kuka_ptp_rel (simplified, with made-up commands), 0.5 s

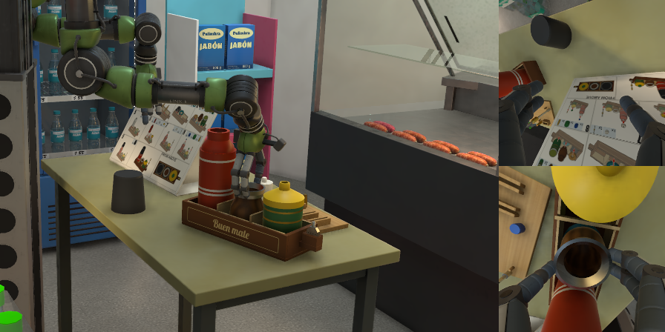R joints 7 -5 94 36 -73 110, 461 -205 124, -1 -1 -100, -54 -84 1, 66, tips 0 -41 145, 12 41 147, -12 42 147. L joints 1 -38 132 -15 -96 -80, 230 193 204, 9 -41 -91, -19 88 -43, 104, tips 0 61 145, 12 -60 147, -12 -60 147. Torso joints 827. Base. Camera 212 -1893 666, 14 95 -28, 99 -13 5

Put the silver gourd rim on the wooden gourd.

R: PTP_REL {A1 -0.04, A2 -0.01, A3 -0.49, A4 0.08, A5 0.43, A6 -0.28}
R: GRIP(74.7)
R: SET_thumb({thumb_x 0.0, thumb_y -18.5, thumb_z 1.8})
R: SET_index({index_x 0.0, index_y 16.7, index_z 1.0})
R: SET_middle({middle_x 0.0, middle_y 16.7, middle_z 1.0})
L: GRIP(104.6)
